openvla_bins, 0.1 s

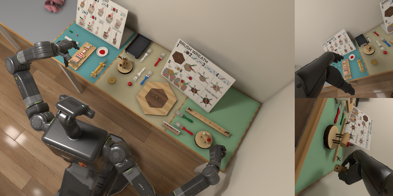R 432 301 1306, 79 -1 62, -30 -88 36, 12, tips 15 27 124, 16 63 125, 6 45 63, -10 42 56, -22 41 51. L -405 -224 1222, 0 37 93, -37 86 -35, 96, tips 15 12 123, 21 -106 124, 4 -106 125, -13 -107 122, -28 -104 102. Base. Camera 1419, 0 -38 -93

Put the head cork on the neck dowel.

127 124 119 128 126 129 0 128 128 128 128 128 128 128 128 128 128 128 128 128 128 128 128 128 128 128 128 128 255 128 128 128 128 128 128 128 128 128 128 128 128 128 128 128 128 128 128
